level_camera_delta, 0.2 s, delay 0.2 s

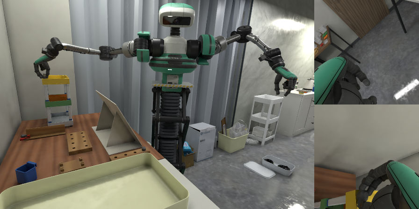R -696 123 1069, -3 98 18, -100 -3 -2, 13, tips 15 31 124, 24 59 125, 5 59 125, -10 43 56, -22 42 51. L 649 135 867, -1 100 0, -42 0 91, 11, tips 15 -28 124, 16 -65 125, 6 -43 74, -10 -41 66, -21 -39 60. Base. Camera 479, 1 25 97, 100 -4 0

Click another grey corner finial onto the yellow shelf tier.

R500515501500500499487t505534485i496483493m500484492r500500499l500500500 L499500500500500500501i500500500m500500500r500500500l500500500 B500500500
